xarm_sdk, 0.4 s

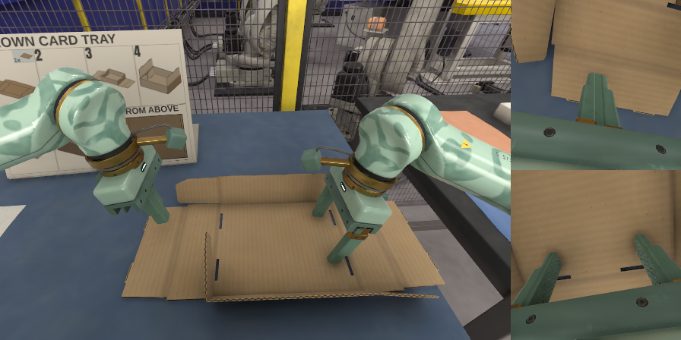R 519 -143 17, -1 26 -97, 100 4 0, 85. L 550 145 42, 0 -21 -98, -100 3 -1, 0. Base. Head -3 40. Camera 258 -4 383, 77 -4 -64, -5 -100 0
right.set_servo_cartesian([519.0, -143.5, 17.0, 179.9, -14.9, 92.1])
right.set_gripper_position(657)
left.set_servo_cartesian([550.4, 145.2, 42.2, -179.7, -12.2, -91.5])
left.set_gripper_position(0)
base.move(0.0, 0.0, 0.0)
head.move(-3.0, 39.9)

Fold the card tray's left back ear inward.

right.set_servo_cartesian([519.3, -143.4, 13.8, 179.6, -14.8, 92.2])
left.set_servo_cartesian([613.3, 165.0, 40.1, -179.5, -11.9, -91.5])
left.set_gripper_position(2)
base.move(-0.1, 0.0, 0.0)
